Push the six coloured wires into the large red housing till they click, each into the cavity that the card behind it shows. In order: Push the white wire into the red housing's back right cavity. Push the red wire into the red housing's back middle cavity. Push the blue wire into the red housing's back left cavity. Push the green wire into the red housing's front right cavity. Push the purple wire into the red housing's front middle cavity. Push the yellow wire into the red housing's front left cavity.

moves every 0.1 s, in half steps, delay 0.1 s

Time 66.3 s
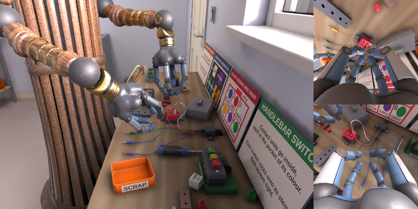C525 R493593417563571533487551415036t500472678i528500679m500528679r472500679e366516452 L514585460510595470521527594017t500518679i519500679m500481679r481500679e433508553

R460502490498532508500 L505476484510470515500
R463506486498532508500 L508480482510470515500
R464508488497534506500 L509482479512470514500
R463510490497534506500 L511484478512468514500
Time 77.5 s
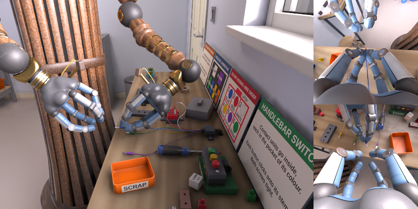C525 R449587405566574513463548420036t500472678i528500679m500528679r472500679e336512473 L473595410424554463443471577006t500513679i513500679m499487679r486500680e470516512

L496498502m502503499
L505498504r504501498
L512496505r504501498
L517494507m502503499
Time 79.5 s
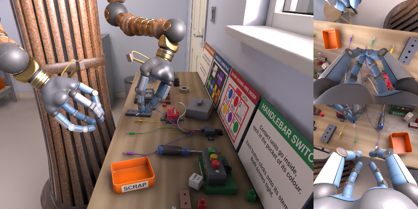C525 R450587404566574514463548420036t500472678i528500679m500528679r472500679e337512472 L489586427469591471422493562005t500512679i513500679m501487679r487500679e450515532

R559500479499490503500 L516492539514490467500r505500498
R582502488501486502500 L518492538513490466500m499502499e463490529
R598502497498484501500 L517494541513492466500
R602504504498484501500 L516494542514492467500m498502499
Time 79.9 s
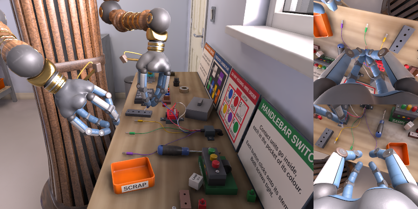C525 R467588401564574520471547417036t500472678i528500679m500528679r472500679e351515460 L495585436495598479418508556005t500512678i513500679m501488679r488500679e442513539

R604504508499484503500 L515494540514490467500t500498499
R604504512499484503500 L518496538513490466500
R602504513498486501500 L521498539513490466500i497501499r505501498
R603504515498486501500 L520500537514490467500
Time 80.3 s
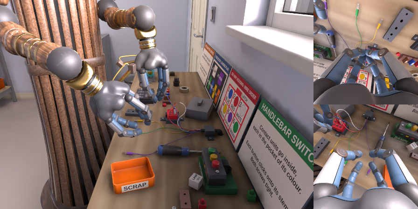C525 R491590403560575528481547414036t500472678i528500679m500528679r472500679e370516448 L500584445521597490417524551005t500512678i513500679m500488679r488500679e438511545

R603506517498484501500 L522504536514492467500
R599506519498484501500 L526508531514492467500
R590506520498486501500 L529514528513490466500
R579506521498488501500 L528518523514490467500t500498500m498503499
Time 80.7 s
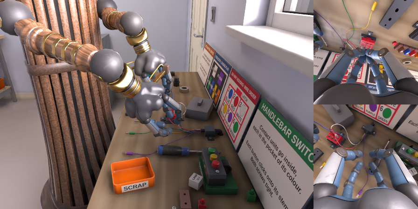C525 R513591407555576534492546412036t500472678i528500679m500528679r472500679e390511438 L507585452545589502422539549005t500512679i513500679m500488679r488500679e437511547

R566504521500490500500 L528522519512492471500
R553504519500492500500 L528526514510494476500i496500498
R539504518498494501500 L523528508r505500497
R526502515498496501500 L514524506
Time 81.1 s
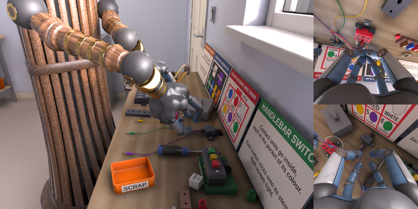C525 R526593411552577538497546411036t500472678i528500679m500528679r472500679e403506433 L514591456559580510427548548004t500512679i512500679m500488679r488500679e439512545

R511500508 L506512503499500498500
hold
L496498502500500500500m498502499
Lt500498498
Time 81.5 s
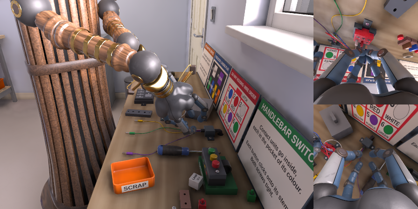C525 R528593412552577538498545411036t500472678i528500679m500528679r472500679e405505432 L515592456559580510427548548004t500512679i512500679m500488679r488500679e439512545

R498498501 L498500501
hold
L500500500r505500497
hold
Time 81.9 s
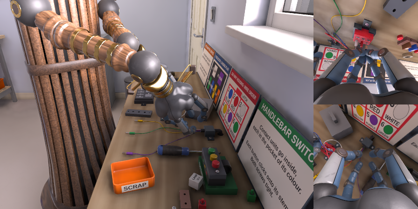C525 R528593412552577538498545411036t500472678i528500679m500528679r472500679e405505432 L515593456559580510427548548005t500512679i512500679m500488679r487500679e439512544

hold
Lr505500496
Lt500497499
Lr505499497
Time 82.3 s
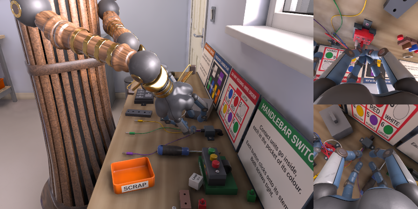C525 R528593412552577538498545411036t500472678i528500679m500528679r472500679e405505432 L515593456559580510427548548004t500512679i512500679m499488679r487501678e439512544

Lm499501499
Lm500501499r506499497
Li498500498r506499497
Lt500498499
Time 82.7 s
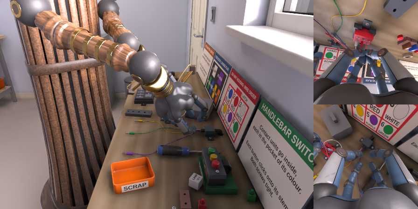C525 R528593412552577538498545411036t500472678i528500679m500528679r472500679e405505432 L515593456559580510427548548004t500512679i512500679m500487679r487500678e439512544

hold
L497500499m500502499
L498504501499500507500
L498508501500502513500t500499499i497500499r506500498
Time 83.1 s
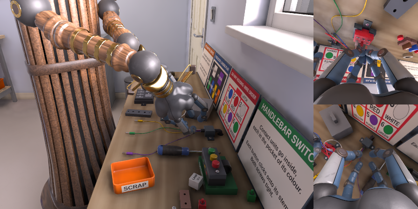C525 R528593412552577538498545411036t500472678i528500679m500528679r472500679e405505432 L515593456557581510426547548004t500512679i512500678m500487679r488500678e440512544

L498510501499502510500
L498508501m499503499
L496508500m499503499
L496508500t500499500
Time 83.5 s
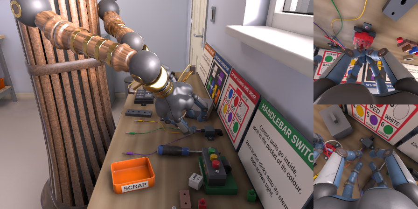C525 R528593412552577538498545411036t500472678i528500679m500528679r472500679e405505432 L515595456554584509424544548005t500512678i511499678m500487679r488500679e440512544

L496508502t500500501i499502500
L496510502
R500498500 Lm500504498
Li500503501
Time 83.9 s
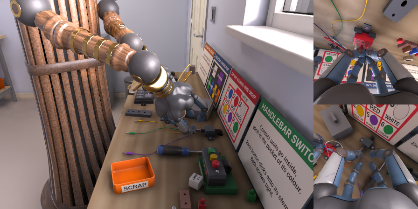C525 R528593412552577538498545411036t500472678i528500679m500528679r472500679e405505432 L515596456554583509424544548005t500512679i510498678m499487679r487499679e440512544

Li501504501
R498498501 Lm501505498
L496508502i502505501r506501496
L496504502
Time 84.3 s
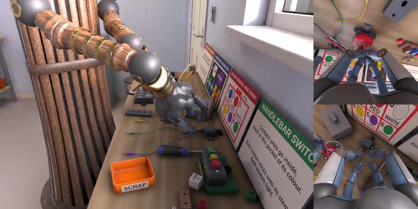C525 R528593412552577538498545411036t500472678i528500679m500528679r472500679e405505432 L515595455554583509424544548005t500512679i510498678m499487679r487499679e440512544

L496500502i503505501m502505497r506502496
L497496504t500500499r507501496
L500492504
L499492503i502503501
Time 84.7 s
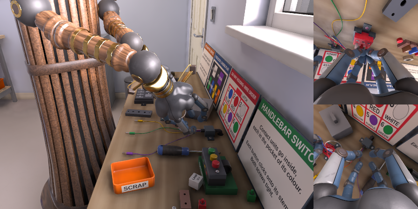C525 R528593412552577538498545411036t500472678i528500679m500528679r472500679e405505432 L515595456554584509424544548005t500514680i513502679m501489678r488501678e439512544

L499492503t500498499
L498494501r505499498
Lt500497499i500500501m499503499
Lt500497498m499502499
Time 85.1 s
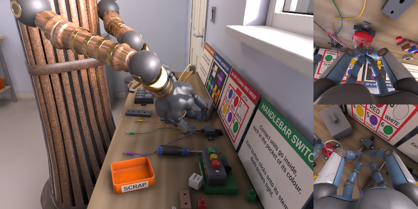C525 R528593412552577538498545411036t500472678i528500679m500528679r472500679e405505432 L515594456554584509424544548005t500514679i514503680m501489678r489501678e439512544

L498498501i499499500r505499498
Lt500497498m498502499r504499498
Li498499499
L496498502r504499498
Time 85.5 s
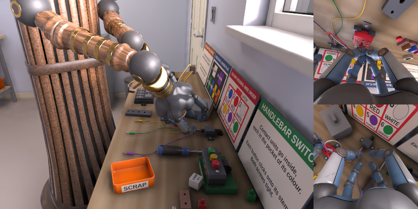C525 R528593412552577538498545411036t500472678i528500679m500528679r472500679e405505432 L515594456554584509424544548005t500513679i514502680m501488679r489500679e439512544

Li498499498m498503499
Li498498498m497503499r503499498
hold
L498498501i497498499
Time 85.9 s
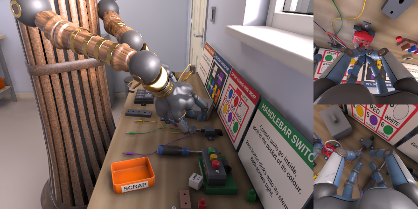C525 R528593412552577538498545411036t500472678i528500679m500528679r472500679e405505432 L515593456554584509424544548004t500512678i513500679m500488679r488500679e439512544

Lt500498500i497499499
hold
Li497499498m498502498
Lt500498499
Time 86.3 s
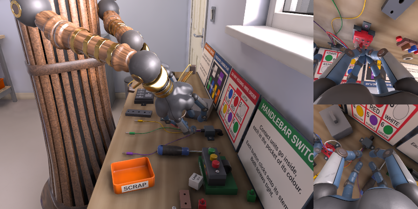C525 R528593412552577538498545411036t500472678i528500679m500528679r472500679e405505432 L515593456554584509424544548004t500512679i513500679m500488679r488500679e439512544

hold
L498500501
L498504501
L498506501
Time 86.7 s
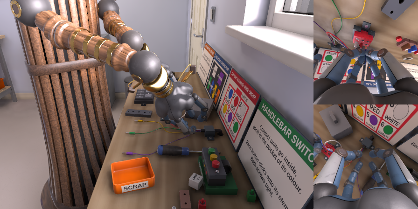C525 R528593412552577538498545411036t500472678i528500679m500528679r472500679e405505432 L515594456554584509424544548004t500511679i513499679m500487679r488499679e439512544

L498504501i497500499m498504499
L498504501t500499500
L498504501m498504498
Lt500500499i497501499m499504498
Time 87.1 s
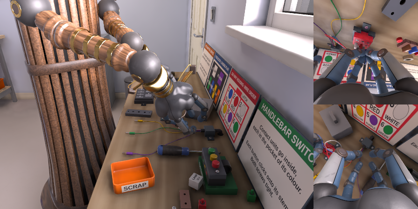C525 R528593412552577538498545411036t500472678i528500679m500528679r472500679e405505432 L515595456554584509424544548004t500512679i512499679m499488679r488500679e440512544

L499502503
hold
Li498502499
Lt500500501
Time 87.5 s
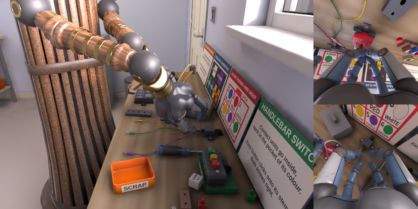C525 R528593412552577538498545411036t500472678i528500679m500528679r472500679e405505432 L515595456554584509424544548005t500512678i511499679m499488679r488500679e439512544

L497498504
L497496504
L496496502i498501499m500503498
Lt500499499
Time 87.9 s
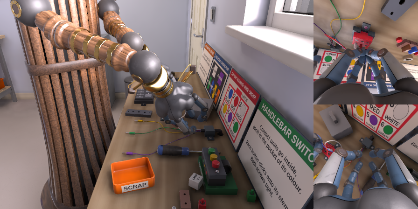C525 R528593412552577538498545411036t500472678i528500679m500528679r472500679e405505432 L515595456554584509424544548005t500513680i512501679m500488679r488500679e439512544

L496500502i499501499
L496504502
L498506501i498500499
L498506501i498500499
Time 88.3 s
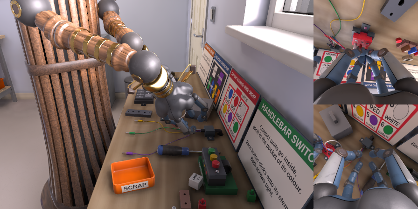C525 R528593412552577538498545411036t500472678i528500679m500528679r472500679e405505432 L515595456554584509424544548005t500512679i512501679m500488679r488500679e439512544

hold
Lm499504498
hold
hold
L498498501r504500498
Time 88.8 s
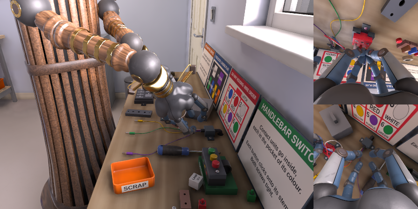C525 R528593412552577538498545411036t500472678i528500679m500528679r472500679e405505432 L515595456554584509424544548005t500512679i512500679m500487679r488500679e439512544

L498492501
L498490501i499500499
L500490500
L498496501
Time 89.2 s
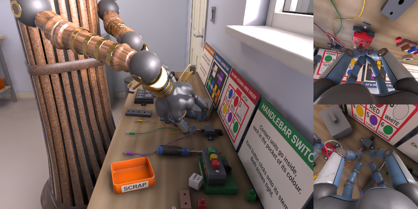C525 R528593412552577538498545411036t500472678i528500679m500528679r472500679e405505432 L515594456554584509424544548005t500513679i513500679m500488679r488500679e439512544

L498502501
hold
hold
Lm499504499
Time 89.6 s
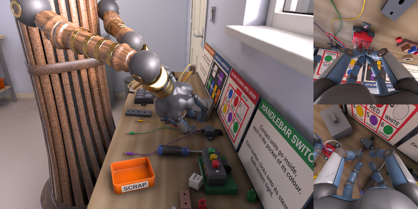C525 R528593412552577538498545411036t500472678i528500679m500528679r472500679e405505432 L515594456554584509424544548005t500513679i513500679m500488679r488500679e439512544

Li498500500r504500499
hold
Lt500498499
Lt500499500
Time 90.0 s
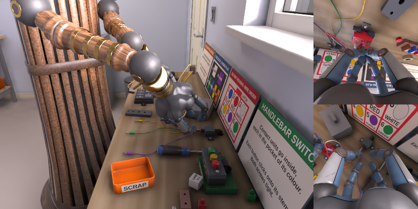C525 R528593412552577538498545411036t500472678i528500679m500528679r472500679e405505432 L515594456554584509424544548005t500513679i513500679m500488679r488500679e439512544

Li498499499r503499498
L497500499
L498500496m498504497
hold
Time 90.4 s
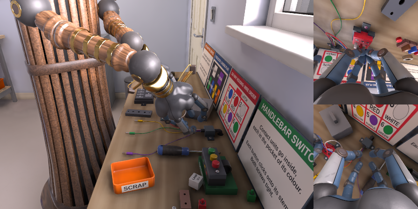C525 R528593412552577538498545411036t500472678i528500679m500528679r472500679e405505432 L515595456554584509424544548005t500513679i512500679m500488679r488500679e440512544

Li498499498
Lr503499498
Lm499504498
hold
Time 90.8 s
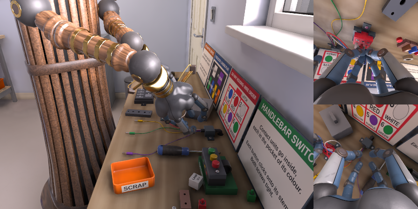C525 R528593412552577538498545411036t500472678i528500679m500528679r472500679e405505432 L515595456554584509424544548005t500513679i513500678m500488679r488500679e440512544

Li497500499
L498500501
L498504501t500499499
L498506501
L498506501
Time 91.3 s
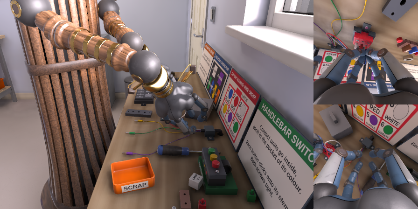C525 R528593412552577538498545411036t500472678i528500679m500528679r472500679e405505432 L515595456554584509424544548005t500512679i512499678m500488679r488500679e440512544

hold
Li499501500r504499498
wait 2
L497504504i500502501
L498504505m500504498
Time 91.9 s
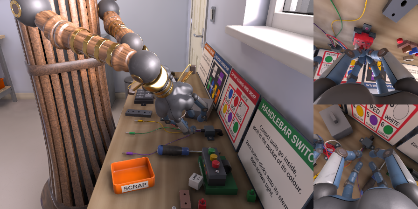C525 R528593412552577538498545411036t500472678i528500679m500528679r472500679e405505432 L515595456554584509424544548005t500512679i511499678m499488679r487500679e440512544

Li501503501
Li501503500
Li502503500m501504498
Li502504500
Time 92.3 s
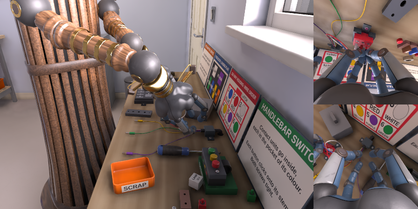C525 R528593412552577538498545411036t500472678i528500679m500528679r472500679e405505432 L515596456554584509424544548005t500512679i511499678m499488679r487500679e440512544

hold
Li502504501
L499504503503498501500
L499504503503492501500i502505502r505498498
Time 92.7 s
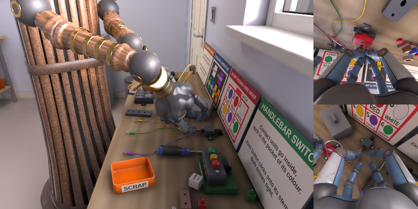C525 R528593412552577538498545411036t500472678i528500679m500528679r472500679e405505432 L515596456554584509424544548005t500512679i512499678m500488679r488500679e440512544

L500504500500486500500
L500506500500490500500
L500508504503496501500
L500508504i503505502m500504497
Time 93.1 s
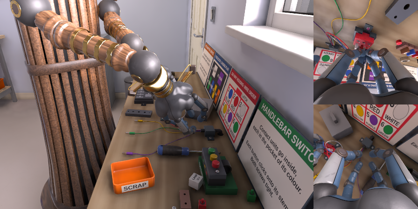C525 R528593412552577538498545411036t500472678i528500679m500528679r472500679e405505432 L515596455553584512421544543005t500512679i511500678m500488679r488500679e441513541

L500508504i504505502r504499497
hold
hold
Li505505503m501504498
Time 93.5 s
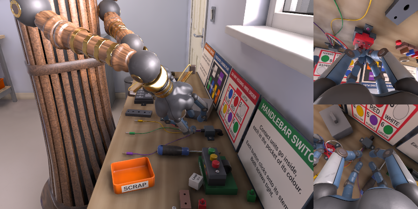C525 R528593412552577538498545411036t500472678i528500679m500528679r472500679e405505432 L515596455553584513421544543005t500512679i511499678m500488678r488500679e441513541

L500506504501504502500
L499506507503516501500i506506503
L500506509503526501500
L499506510504528503500r505499498
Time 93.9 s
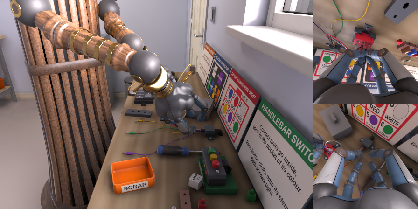C525 R528593412552577538498545411036t500472678i528500679m500528679r472500679e405505432 L515596456554584509425543550005t500512679i511499678m500487678r487500679e440512545

L498506508504528503500i507506503m501505498
L498506508503530501500
L499504507503530501500i507508504
L498504508504530503500m501504498
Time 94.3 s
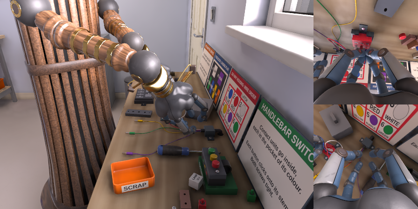C525 R528593412552577538498545411036t500472678i528500679m500528679r472500679e405505432 L516596456554584498437542565005t500512679i511498678m500488679r488500679e438510551

L498504508504530503500i507509504
L498506508503530501500
L495506507503526501500i508510503
L497500504i499499499
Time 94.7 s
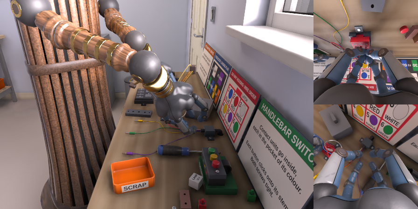C525 R528593412552577538498545411036t500472678i528500679m500528679r472500679e405505432 L516596457552585488453540579004t500512679i517506682m501488679r489500678e438508557

Li495495498r503498499
Li495494498m500504499
Li496496498m499504499r502498499
hold
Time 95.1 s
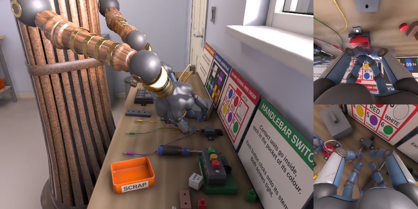C525 R528593412552577538498545411036t500472678i528500679m500528679r472500679e405505432 L515596457551585487455540580004t500512679i515501680m501488679r489500679e438508558

hold
hold
L499500503503516501500t500497500i495500499m500503499r501499499
L500500504504530503500t500495500i494500499m500501499r500499500
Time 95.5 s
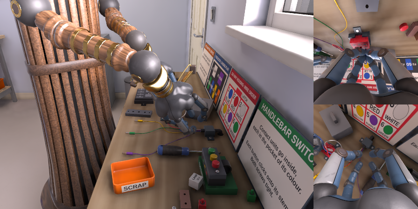C525 R528593412552577538498545411036t500472678i528500679m500528679r472500679e405505432 L515596457551585486456539581004t500512679i514500680m500488679r488500679e438508559

L498500505505534504500t500499500i493500499
L501498506505536504500t500495498i492500496m501508497r507500497
L501498506505536504500t500494496i490500494m501512495r510500495
L500500504505534504500
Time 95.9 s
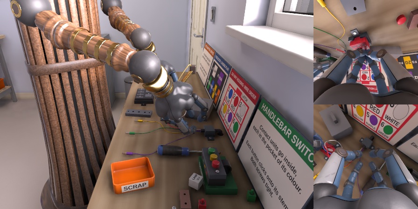C525 R528593412552577538498545411036t500472678i528500679m500528679r472500679e405505432 L515596458543587477479535591002t500510679i511499680m499488680r488501679e442506565

L500500504505534504500
L500500504504532503500
L499502503503518501500
L497508504501506502500
